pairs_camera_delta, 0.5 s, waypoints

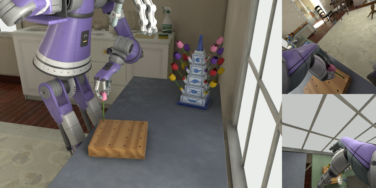R -21 -151 582, -1 92 40, 73 28 -62, 96, tips 15 -12 123, 21 106 124, 4 106 125, -13 107 122. L -158 2 1114, -5 93 36, 61 -25 75, 23, tips 15 -27 125, 24 -63 126, 7 -66 125, -10 -40 64. Base. Camera 622, 1 -92 -40

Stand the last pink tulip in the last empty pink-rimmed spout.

R: position x=+0 y=+0 z=+0 | L: position x=+0 y=-8 z=-4 rotation rx=+0.1 ry=+0.0 rz=+0.1 grip=-4 thumb thumb_x=+0 thumb_y=-3 thumb_z=-1 index index_x=+1 index_y=+1 index_z=-1 middle middle_x=+0 middle_y=+1 middle_z=+0 ring ring_x=+0 ring_y=+0 ring_z=+1 | base forward=+0 left=+0 turn_left=+0.0
